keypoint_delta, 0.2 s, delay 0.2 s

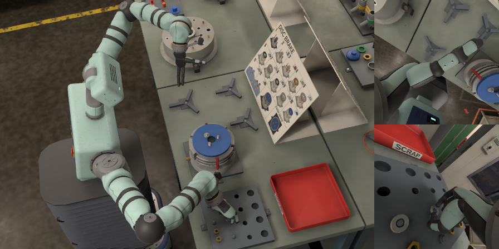R 33 1638 771, 0 100 0, 75 0 -66, 9, tips 14 24 90, 15 54 91, 5 37 58. L -121 1433 1276, 0 41 -91, 19 -89 -41, 71, tips 101 -4 42, 19 -89 104, 4 -85 108. Base. Camera 2545, -6 80 59, 100 7 0

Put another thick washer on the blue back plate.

R500487500507499494494499506t500503499i501497499m500501497 L500500500501496498499504502t500500500i500499500m500499499 B500500500
